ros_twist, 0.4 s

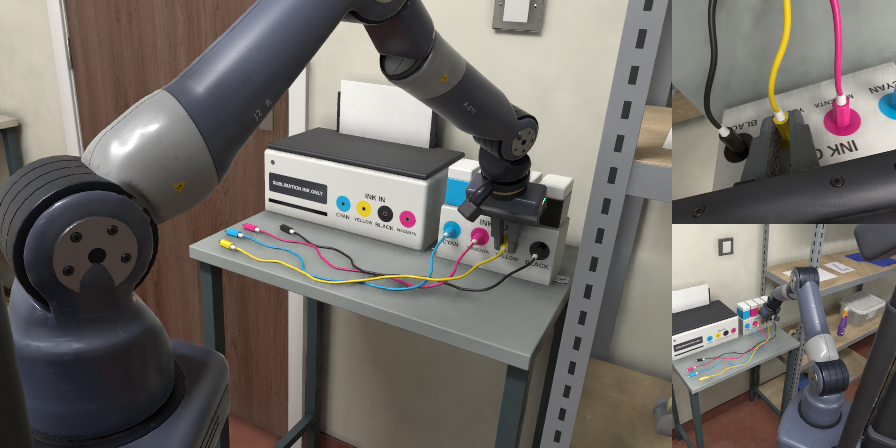R 529 -463 68, 37 -19 -91, 44 90 0, 12. Camera -398 -266 458, 92 8 -38, 10 -99 3

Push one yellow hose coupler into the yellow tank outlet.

twist: {linear: {x: -0.002, y: -0.001, z: 0.000}, angular: {x: 0.00, y: 0.01, z: 0.00}}
gripper: {position: 0.024}
